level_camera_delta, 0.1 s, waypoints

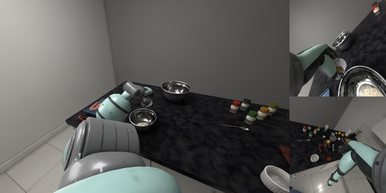R 376 31 60, 0 100 0, 94 0 35, 96, tips 15 -12 123, 21 106 124, 4 106 125, -13 107 122. L 14 384 592, 2 94 34, -55 29 -78, 46, tips 15 -15 124, 21 -76 125, 4 -76 125, -12 -70 121. Camera 531, -1 50 86, 100 1 0

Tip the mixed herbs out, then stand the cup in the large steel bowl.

L491501496507496513486t500489499i500506499m500505499r500500500
